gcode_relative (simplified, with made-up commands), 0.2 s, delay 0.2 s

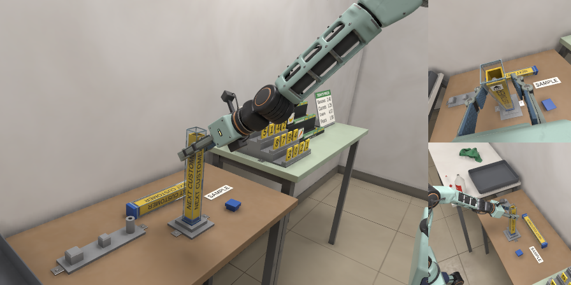R 642 105 236, 79 -6 -62, -7 -100 0, 61. Base. Camera 153 728 535, 53 -78 -32, -81 -58 7

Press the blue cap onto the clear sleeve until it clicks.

G91 G1 X-11.1 Y1.2 Z-0.1
